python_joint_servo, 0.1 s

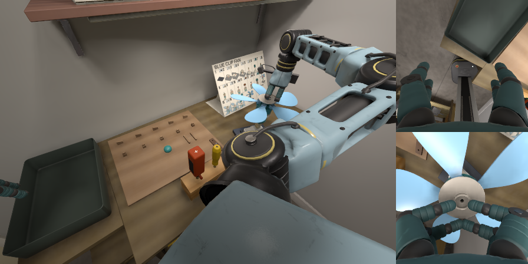R joints 68 135 -78 82 106 -88 42, 76 -707 1038, 0 0 -100, -7 -100 0, 16, tips 19 -16 108, 19 16 108, -19 5 108, -19 -5 108. L joints 105 18 -92 76 -76 96 -31, 510 46 1077, 0 0 -100, 0 -100 0, 112, tips 19 66 131, 19 -66 131, -19 -66 131, -19 66 131. Torso joints 702. Base. Head -62 45. Camera 90 -74 1404, 33 -62 -71, -88 -47 0
right.servo_j([1.185, 2.364, -1.364, 1.433, 1.845, -1.540, 0.738])
right.gripper.move(0.016)
right.move_thumb(0.019, -0.016, 0.108)
right.move_index(0.019, 0.016, 0.108)
right.move_middle(-0.019, 0.005, 0.108)
right.move_ring(-0.019, -0.005, 0.108)
left.servo_j([1.840, 0.309, -1.610, 1.334, -1.331, 1.672, -0.538])
left.gripper.move(0.112)
left.move_thumb(0.019, 0.066, 0.131)
left.move_index(0.019, -0.066, 0.131)
left.move_middle(-0.019, -0.066, 0.131)
left.move_ring(-0.019, 0.066, 0.131)
torso.move(0.702)
base.move(0.000, 0.000, 0.000)
head.move(-1.081, 0.784)

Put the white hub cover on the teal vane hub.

right.servo_j([1.187, 2.363, -1.382, 1.446, 1.837, -1.523, 0.747])
right.gripper.move(0.002)
right.move_thumb(0.019, -0.007, 0.102)
right.move_index(0.019, 0.002, 0.098)
right.move_middle(-0.019, -0.006, 0.099)
right.move_ring(-0.019, 0.007, 0.098)
